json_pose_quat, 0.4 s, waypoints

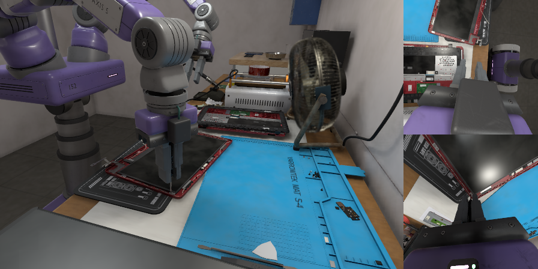R 594 -382 54, 1 0 -100, 56 83 0, 10. L 501 20 146, -5 -57 -82, -100 9 0, 24. Camera 754 -728 298, -25 88 -41, 96 28 2
{"right": {"position": [0.594, -0.382, 0.054], "rotation": [0.003, 0.293, 0.956, 0.000], "gripper": 0.010}, "left": {"position": [0.501, 0.020, 0.146], "rotation": [0.221, 0.642, -0.706, 0.201], "gripper": 0.024}}

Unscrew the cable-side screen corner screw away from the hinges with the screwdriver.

{"right": {"position": [0.594, -0.382, 0.047], "rotation": [0.001, -0.144, 0.990, 0.000], "gripper": 0.000}, "left": {"rotation": [0.222, 0.642, -0.706, 0.201]}}
